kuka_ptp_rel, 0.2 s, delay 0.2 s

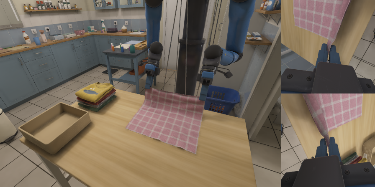R joints -27 -27 139 -14 -83 -65, 352 -138 899, 52 0 -85, 85 0 52, 9. L joints -22 -29 140 -11 -82 -70, 352 153 898, 52 0 -85, -85 0 -52, 9. Torso joints 680. Base. Camera 973 153 1284, -74 -41 -53, -46 89 -5

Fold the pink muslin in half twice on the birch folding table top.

R: PTP_REL {A1 2.65, A2 5.03, A3 -0.85, A4 2.05, A5 -5.76, A6 -2.97}
R: GRIP(5.3)
L: PTP_REL {A1 2.27, A2 5.18, A3 -0.87, A4 1.69, A5 -6.10, A6 -2.61}
L: GRIP(5.1)
